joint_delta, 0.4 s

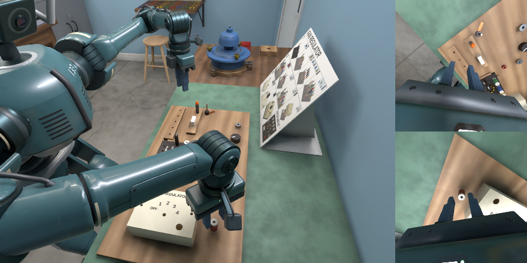R joints 110 28 -116 82 -69 77 -83, 531 -155 62, 0 0 -100, -76 -65 0, 32. L joints 115 69 -96 123 107 -100 -82, 353 280 142, 0 -1 -100, 68 -73 1, 30. Torso joints 244. Base. Camera 560 -424 548, -17 74 -65, 98 20 -3

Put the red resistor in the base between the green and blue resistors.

R478501492506483476513500 B500500500
